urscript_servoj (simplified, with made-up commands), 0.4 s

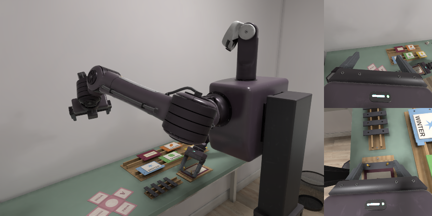R joints 37 44 -68 113 -53 -16 -137, 347 11 23, 0 62 -78, 100 0 0, 90. L joints 70 132 -55 120 -38 37 -82, 401 472 420, 78 -29 -56, -30 -95 8, 110. Torso joints 792. Base. Camera -410 780 648, 76 -61 -25, -63 -77 -3
right: servoj([0.6387, 0.7696, -1.1807, 1.9729, -0.9197, -0.2739, -2.3861])
right: rq_move(47)
left: servoj([1.2297, 2.2998, -0.9629, 2.0924, -0.6679, 0.6371, -1.4386])
left: rq_move(0)
set_torso([0.792])
set_base([0.000, 0.000, 0.0000])

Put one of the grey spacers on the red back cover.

right: servoj([0.6385, 0.7673, -1.1821, 1.9687, -0.9193, -0.2736, -2.3877])
right: rq_move(13)
set_base([0.000, 0.000, 0.0002])
